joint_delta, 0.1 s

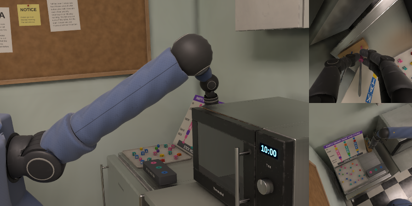R joints 18 126 -26 103 -68 24 31, 480 -845 139, 15 -11 -98, 40 91 -4, 1, tips 0 -12 177, 15 6 176, -15 15 179. Torso joints 482. Base. Camera -1040 -617 597, 98 2 -18, 1 -100 -5

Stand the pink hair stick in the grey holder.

R495519532507482522512499t500506497i500500500m500492497 B500500500
